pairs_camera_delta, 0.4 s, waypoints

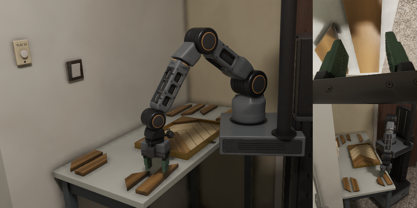R 2 234 1205, 7 96 27, 90 5 -43, 58. Base. Camera 602, -7 -96 -27

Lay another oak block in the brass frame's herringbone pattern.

position x=-2 y=+12 z=-6 rotation rx=+0.2 ry=+4.9 rz=+1.5 grip=-1 | base forward=+0 left=+0 turn_left=+0.0
